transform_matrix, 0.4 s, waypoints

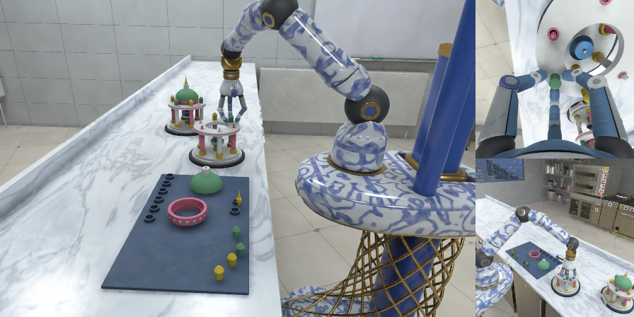R 433 -334 142, -1 0 -100, 93 -36 -1, 29, tips 0 -23 147, 19 11 146, -20 11 147. Base. Camera 389 849 509, 1 -91 -41, -100 -2 2
matrix: 0.355 0.935 -0.014 0.433 0.935 -0.355 -0.002 -0.334 -0.006 -0.012 -1.000 0.142; gripper: 0.029; thumb: 0.000 -0.023 0.147; index: 0.019 0.011 0.146; middle: -0.020 0.011 0.147
base: 0.000 0.000 0.000

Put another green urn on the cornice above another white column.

matrix: 0.355 0.935 -0.014 0.432 0.935 -0.355 -0.002 -0.321 -0.006 -0.012 -1.000 0.179
